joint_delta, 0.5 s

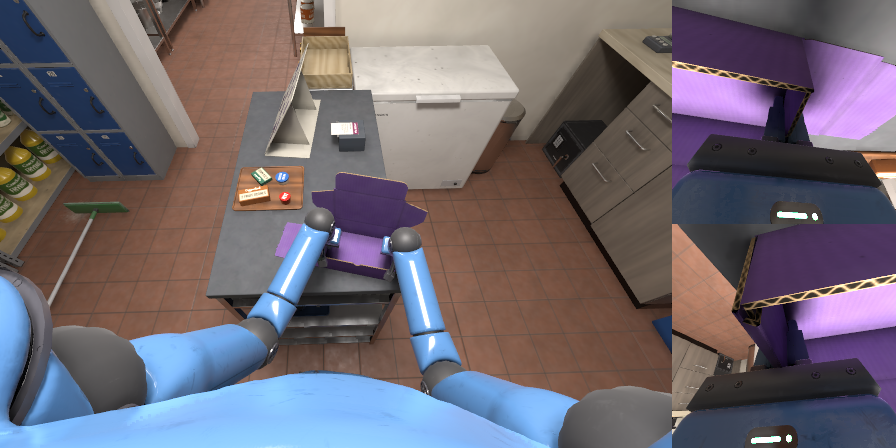R joints -13 6 91 -7 -76 20, 542 -139 24, 37 -4 -93, 11 99 0, 14. L joints -17 13 83 -3 -81 11, 551 82 21, 26 -3 -97, 11 99 0, 7. Torso joints 804. Base. Camera 94 6 837, 55 6 -83, 10 -99 0

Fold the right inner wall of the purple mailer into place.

R498510447503540505499 L503505478502512498494 T498 B500500500
